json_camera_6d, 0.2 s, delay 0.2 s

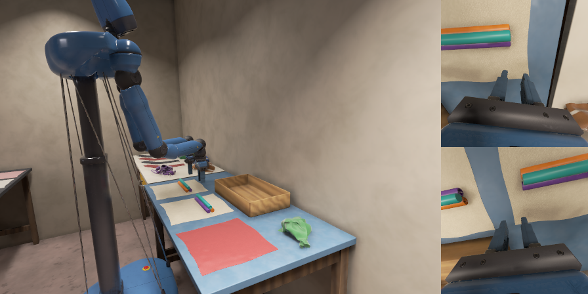R -118 206 1550, 4 99 16, -41 -13 90, 29. L -215 177 1763, 4 99 17, -18 -16 97, 30. Base. Camera 541, -4 -98 -17
{"right": {"position": [-0.118, 0.206, 1.550], "rotation": [-0.912, 0.102, -0.397, -0.408, -0.132, 0.903], "gripper": 0.029}, "left": {"position": [-0.215, 0.177, 1.763], "rotation": [-0.982, 0.071, -0.175, -0.184, -0.156, 0.970], "gripper": 0.030}, "base": [0.000, 0.000, 0.000]}

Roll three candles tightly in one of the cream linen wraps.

{"right": {"position": [-0.095, 0.228, 1.584], "rotation": [-0.912, 0.107, -0.397, -0.409, -0.139, 0.902], "gripper": 0.029}, "left": {"position": [-0.192, 0.196, 1.793], "rotation": [-0.920, 0.104, -0.377, -0.389, -0.143, 0.910], "gripper": 0.030}, "base": [0.000, 0.000, 0.000]}
